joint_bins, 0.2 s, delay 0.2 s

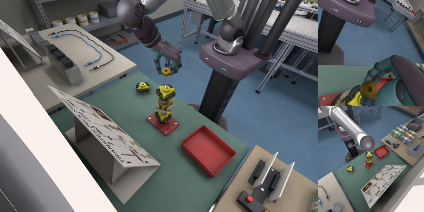R joints 22 43 37 70 0 103 -138, 506 37 289, 0 0 -100, -88 48 0, 26, tips 16 24 124, 24 65 125, 7 66 126, -10 43 56, -22 42 51. Torso joints 696. Camera 852 410 655, -44 -51 -74, -79 61 4

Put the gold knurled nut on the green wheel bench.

143 119 124 143 139 115 135 30 128 127 129 128 128 128 128 128 128 128 128 128 128 128 128 128
